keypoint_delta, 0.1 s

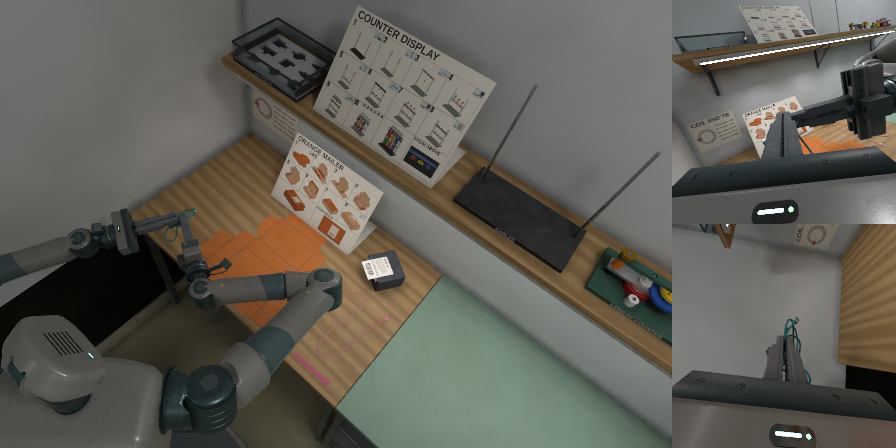R -342 1169 783, -38 1 93, 1 100 -1, 5. L -372 1154 782, 92 -5 38, 38 12 -92, 2. Base. Camera 2308, 9 82 57, 99 -11 0

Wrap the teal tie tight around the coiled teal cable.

R500498500499504499498494499 L500499500502505495498506504 B500500500
